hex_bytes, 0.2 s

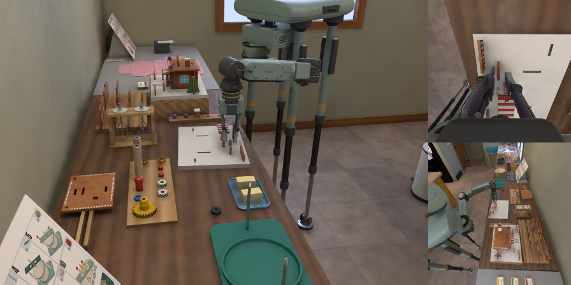R 60 591 1235, 0 100 0, -100 0 -8, 21. Base. Camera 678, 0 45 89, 100 -1 0

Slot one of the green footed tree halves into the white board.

71193B684800800800D32800800800
